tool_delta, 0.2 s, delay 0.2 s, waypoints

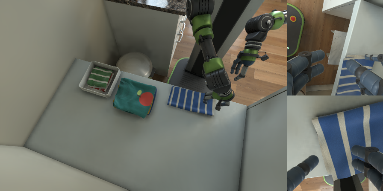R 336 790 268, -2 100 1, -93 -2 38, 49, tips 0 -34 146, 12 33 147, -12 33 147. L 437 701 387, -6 95 -29, -19 -30 -94, 32, tips 0 25 146, 12 -24 147, -12 -24 147. Base. Camera 831, -5 93 37, 100 5 0

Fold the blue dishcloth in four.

R500496518499500496501t500500500i500499500m500500500 L503499495501500499500t500500500i500501500m500500500 B501500500
